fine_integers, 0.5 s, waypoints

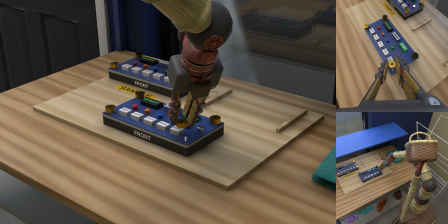R 578 254 98, 15 52 -84, 97 -26 1, 22. Base. Camera -6 -603 589, 49 76 -42, 83 -55 -3
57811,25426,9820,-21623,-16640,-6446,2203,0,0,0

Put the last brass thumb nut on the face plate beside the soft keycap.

57590,25093,9820,-21620,-16677,-6332,1615,-7,-81,-1
